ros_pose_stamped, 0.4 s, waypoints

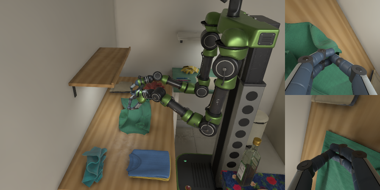R 614 -232 75, 65 0 -76, -69 -42 -58, 0, tips 0 -2 144, 12 3 146, -12 4 146. L 593 31 117, 67 0 -74, 56 -66 50, 0, tips 0 2 145, 12 -4 146, -12 -5 147. Base. Camera 395 1179 891, 8 -86 -51, -100 -9 -1
right_pose: {position: {x: 0.6145, y: -0.2318, z: 0.0755}, orientation: {x: -0.791, y: 0.507, z: -0.291, w: 0.183}}
right_gripper: {position: 0.0000}
right_thumb: {thumb_x: 0.0000, thumb_y: -0.0021, thumb_z: 0.1437}
right_index: {index_x: 0.0115, index_y: 0.0032, index_z: 0.1457}
right_middle: {middle_x: -0.0115, middle_y: 0.0038, middle_z: 0.1455}
left_pose: {position: {x: 0.5927, y: 0.0312, z: 0.1165}, orientation: {x: 0.851, y: 0.385, z: 0.326, w: 0.148}}
left_gripper: {position: 0.0000}
left_thumb: {thumb_x: 0.0000, thumb_y: 0.0016, thumb_z: 0.1449}
left_index: {index_x: 0.0115, index_y: -0.0044, index_z: 0.1464}
left_middle: {middle_x: -0.0115, middle_y: -0.0055, middle_z: 0.1465}
base: {forward: 0.0000, left: 0.0000, turn_left: 0.000}

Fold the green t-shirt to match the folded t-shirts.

right_pose: {position: {x: 0.5971, y: -0.2321, z: 0.0636}, orientation: {x: -0.778, y: 0.498, z: -0.323, w: 0.204}}
right_gripper: {position: 0.0004}
right_thumb: {thumb_x: 0.0000, thumb_y: -0.0035, thumb_z: 0.1437}
right_index: {index_x: 0.0115, index_y: 0.0043, index_z: 0.1460}
right_middle: {middle_x: -0.0115, middle_y: 0.0049, middle_z: 0.1456}
left_pose: {position: {x: 0.5575, y: 0.0310, z: 0.0932}, orientation: {x: 0.849, y: 0.382, z: 0.333, w: 0.150}}
left_thumb: {thumb_x: 0.0000, thumb_y: -0.0218, thumb_z: 0.1300}
left_index: {index_x: 0.0115, index_y: 0.0141, index_z: 0.1363}
left_middle: {middle_x: -0.0115, middle_y: 0.0139, middle_z: 0.1361}
base: {forward: -0.0007, left: 0.0001, turn_left: 0.000}
